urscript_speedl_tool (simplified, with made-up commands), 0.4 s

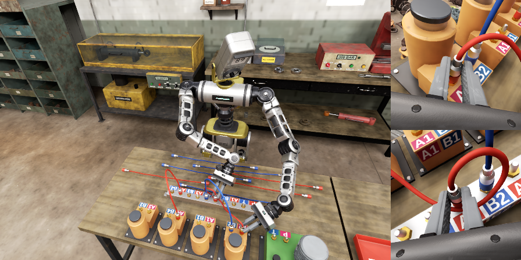R 54 964 680, -46 61 -65, -81 1 58, 16. L 160 932 487, -87 39 -30, -33 1 95, 16. Base. Camera 1838, -3 62 79, 100 6 0

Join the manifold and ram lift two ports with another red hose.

right: speedl(in_tool([0.047, -0.011, -0.020, -0.01, 0.18, 0.01]), a=5)
right: rq_move(255)
left: speedl(in_tool([0.048, -0.013, -0.015, 0.01, 0.13, 0.01]), a=5)
left: rq_move(255)
set_base([-0.001, 0.000, 0.000])
